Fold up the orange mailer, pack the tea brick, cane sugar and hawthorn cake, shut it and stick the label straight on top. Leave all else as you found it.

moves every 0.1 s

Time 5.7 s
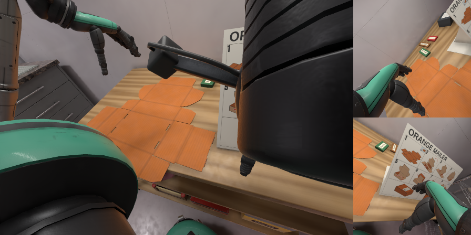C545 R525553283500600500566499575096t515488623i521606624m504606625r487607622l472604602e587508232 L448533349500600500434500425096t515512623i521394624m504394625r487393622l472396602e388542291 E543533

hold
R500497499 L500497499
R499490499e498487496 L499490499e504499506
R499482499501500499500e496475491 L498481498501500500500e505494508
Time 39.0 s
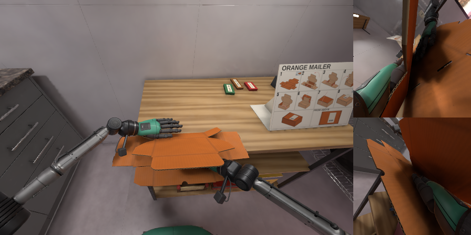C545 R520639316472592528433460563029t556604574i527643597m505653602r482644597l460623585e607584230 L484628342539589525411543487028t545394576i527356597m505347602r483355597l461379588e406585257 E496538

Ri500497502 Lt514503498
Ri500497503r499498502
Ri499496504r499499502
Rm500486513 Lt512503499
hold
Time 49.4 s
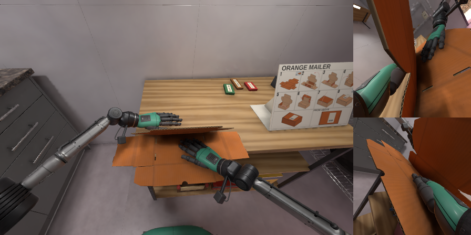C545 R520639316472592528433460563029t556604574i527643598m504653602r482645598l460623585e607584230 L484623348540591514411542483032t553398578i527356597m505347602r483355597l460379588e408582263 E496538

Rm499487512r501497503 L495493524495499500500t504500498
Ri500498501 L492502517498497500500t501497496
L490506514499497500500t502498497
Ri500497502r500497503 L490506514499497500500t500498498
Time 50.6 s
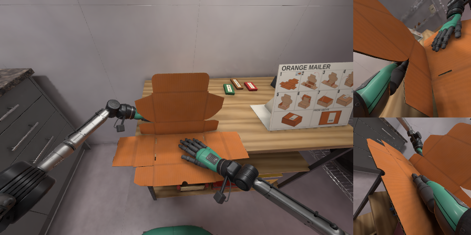C545 R520639316472592528433461563030t556604574i527644596m504654602r482645597l460623585e607585230 L477625359539592511412540474030t556396575i527356597m505347602r483355597l460379588e414579271 E496538

R502499498m499486514 L480493502500496500500
R502490498i500496505r500497504 L461485503500491500500
R501487498i500498503 L452481499499489500500e465492480
R500488499497499497500i500502498m499488510r500501499 L452482491499489500500e463491476
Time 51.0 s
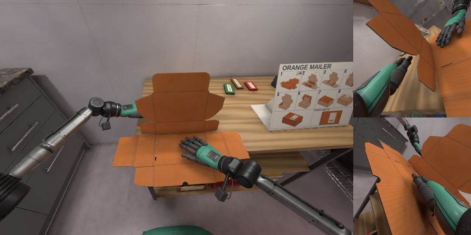C546 R521635315474593525432464564024t556604574i526640601m504645611r483642601l460623585e608583229 L464620359537592515415540465030t556396575i527356597m505347602r483355597l460379588e405577265 E496538

R500486504497494497500i500503497m500493506r500502497 L455484482500489500500
R499483509497488495500i500503497m501496502 L460486473500489500500
R500482512497485494500m501505495r500502498 L468490463499489501500
R500481512497484495500m501511490 L477493455499490501500
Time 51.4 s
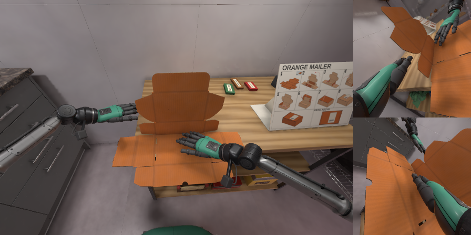C546 R521627319478596517420472553024t556604574i526643597m504641613r482645597l460623585e612577241 L445613345532592521423539449030t556396575i527356597m505347602r483355597l460379588e388572248 E496538

R500480512497484496500 L487496450499490500500l500498497
R499481512497484495500m500510491 L495498447499490500500
R499481511497485495500 L502498446499489500500e473449460
R499482511497485496500m500503496 L506498449500490500500
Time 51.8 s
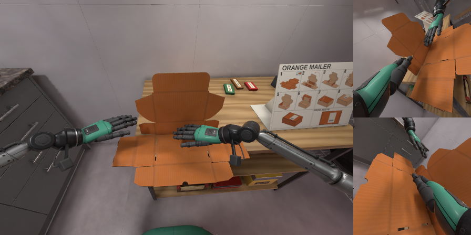C545 R521619324482598508408481534030t556604574i526643597m504653603r483645598l460623585e612574254 L443612323528593526432538437030t556396575i527356597m505347602r483355597l461379588e375556228 E496538

R500486509498489497500 L505496464500493500500
R499492505499493498500 L503494479499496500500
R499494504499496498500m500499500 L501493487499497500500
R499494504499496499500m500499500 L500493488499497500500
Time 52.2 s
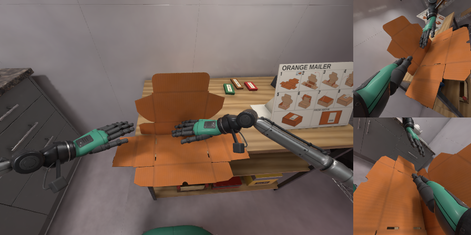C545 R520616326485599505404484524027t556604574i526643597m505649607r483645598l460623585e609574260 L444609314526593527437538432030t556396575i527356597m505347602r483355597l461379588e372539223 E496538

R500495504499496499500m500504495 L500492488500497500500
R500495503499495498500 L501493488500497500500
R500495502499496499500m500506493 L502494490
R500497502 L501496494
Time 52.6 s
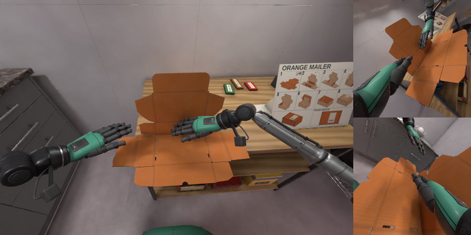C545 R520614327486599502403486518028t556604574i526643597m505651605r483645598l460623585e607574263 L444606309525593528439538430030t556396575i527356597m505347602r483355597l461379588e371530222 E496538

R500499501500500500500m500499500
L501500500500499500500
hold
Rm500505493
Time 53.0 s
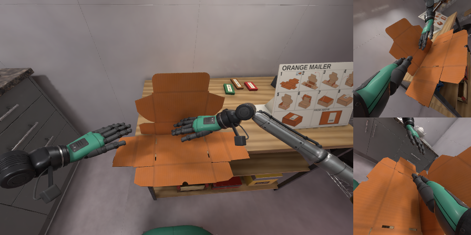C545 R520614328486599503403486518026t556604574i526643597m505647610r483645598l460623585e607574263 L444606309525593528439538430030t556396575i527356597m505347602r483355597l461379588e371530221 E496538

hold
hold
hold
L500499499
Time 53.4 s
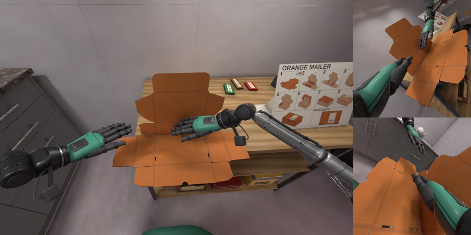C545 R520614328486599503403486518028t556604574i526643597m505650606r483645598l460623585e607574263 L444606309525593528439538430030t556396575i527356597m505347602r483355597l461379588e371530221 E496538

Rm500499500
Rm500503496
hold
hold
Lt501501500i500501501l500501500
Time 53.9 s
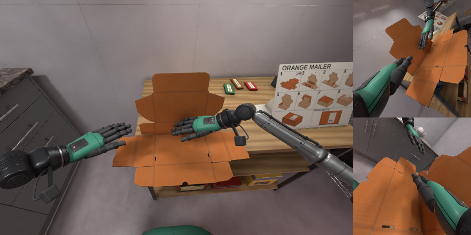C545 R520614328486599503403486518028t556604574i526643597m505650607r483645598l460623585e607574263 L444606309525593528439538430030t556396575i527356597m505347602r483355597l461379588e371530221 E496538

Lt515513508i498508509m500504505r500501502
Lt523541526i497517517m499516514r501508509l501500499
Lt508571542i495526521m499530518r503519517l504503503
Lt468590544i496526518m499533517r504524518l508509508
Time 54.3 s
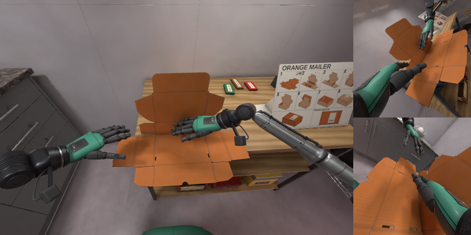C545 R520614328486599503403486518028t556604574i526643597m505650606r483645598l460623585e607574263 L444606309525593528439538430056t575445606i523377616m504369618r484367609l464384593e371530221 E496538

Lt446579527m500527510r503523514l509512510
Lt453550509i499512506m500518505r502516508
Lt471525498m500511502r501512505l503505504
Lt487510497r501509502
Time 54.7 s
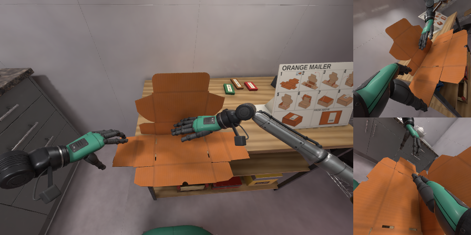C545 R520614328486599503403486518028t556604574i526643597m505650606r483645598l460623585e607574263 L444606309525593528439538430096t521509624i521395624m504392625r487389621l471395602e371530221 E496538

Rt501499501i500499501 Lt492505498
Rt516486508i499493508m500499500r500499501 Lt496502499
Rt522458526i497482517m500490508r501492508l502497503
Rt507429542i496472521m499473515r503479517l504495506
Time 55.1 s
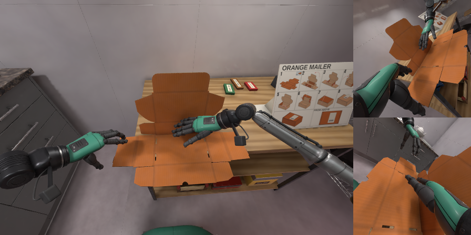C545 R520614328486599503403486518035t569591583i525637605m505646611r483643600l460623585e607574263 L444606309525593528439538430096t515512623i521396625m504393625r487393621l472397603e371530221 E496538

Rt467410543i496472518m499463514r504471519l508488512
Rt445421526m500471508r504472515l510484515
Rt452454510i499489505m500486502r502481508l508485512
Rt475475498m500494501l504493506
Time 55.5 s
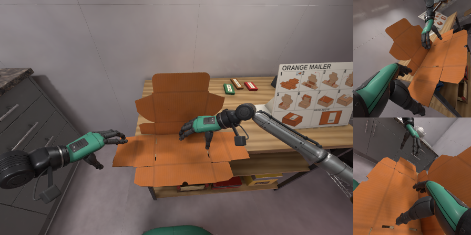C545 R520614328486599503403486518096t524496625i522608623m504610625r487609620l471605601e607574263 L444606309525593528439538430096t515512623i521396625m504393625r488393621l472397603e371530221 E496538

Rl501497502
Rt493494498m500497500
B498499500
B491493500
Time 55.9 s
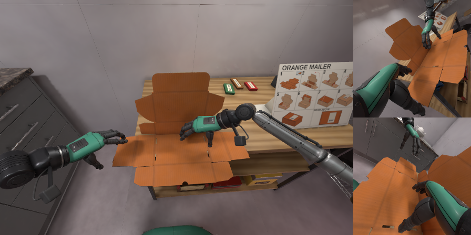C546 R520614327486599502403486518096t516488623i521606624m504606625r487607621l472601604e607573263 L444606309525593528439538430096t515512623i521396625m504393625r487393621l472397603e371530221 E496538

B481485501
B473478501
B471477500
B475480500
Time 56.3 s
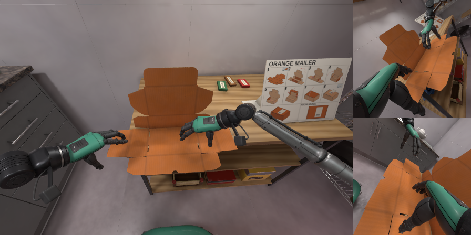C545 R520613328486599503403486518096t515488623i521606624m504606625r487607621l472601604e604574265 L444606309525593529439538430096t515512623i521396625m504393625r488393621l472397603e369530223 E496538

B484488501
hold
hold
hold
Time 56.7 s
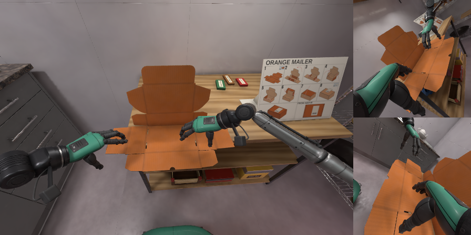C546 R520614328486599503403486518096t515488623i521606624m504606625r487607621l472601604e607574263 L444606309525593528439538430096t515512623i521396625m504393625r488393621l472397603e372530221 E496538

hold
hold
hold
hold
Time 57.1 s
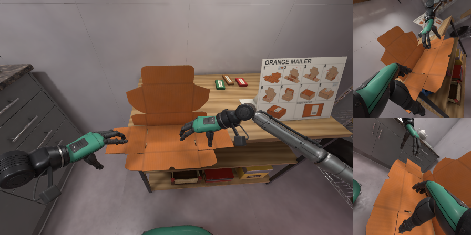C545 R520614328486599503403486518096t515488623i521606624m504606625r487607621l472601604e606574263 L444606309525593528439538430096t515512623i521396625m504393625r488393621l472397603e371530221 E496538

hold
hold
hold
hold
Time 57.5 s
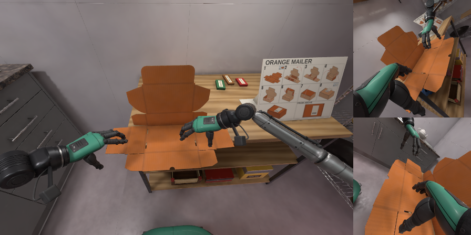C545 R520614328486599503403486518096t515488623i521606624m504606625r487607621l472601604e606574263 L444606309525593528439538430096t515512623i521396625m504393625r488393621l472397603e371530221 E496538

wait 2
Le500495503
Le500494505
Le500492506
Le501491507
Le501490508
L501500500e501489508
Le501488509
Le501487510
Le501487510
Le501486511
L501500500500501500500e501485511
Re500500500 Le501485511
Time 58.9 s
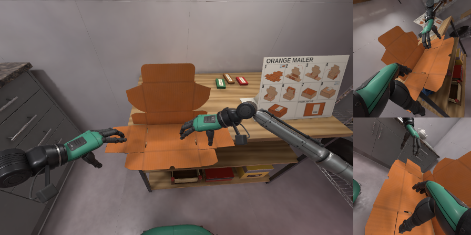C546 R520612327486599502403486518096t515488623i521606624m504606625r487607621l472601604e607572263 L444605308525593528439537430096t515512623i521396625m504393625r488393621l472397603e372526221 E496538

Le500494505
Le499499499
Le500504501
Le500499500
